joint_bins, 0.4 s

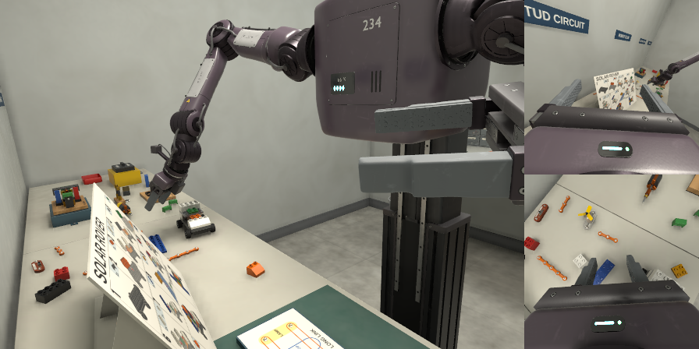R joints -27 109 -23 111 -25 -37 -19, 389 -563 915, 38 -49 -78, -80 -60 -1, 54. L joints -34 46 48 125 -53 38 -118, 415 274 1189, 55 -83 -7, -81 -56 16, 110. Torso joints 808. Base. Camera 625 431 1233, -52 -82 -25, -84 55 -6

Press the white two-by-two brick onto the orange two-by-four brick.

134 28 207 108 48 76 91 126 128 128 129 128 128 128 128 255 128 128 128 128
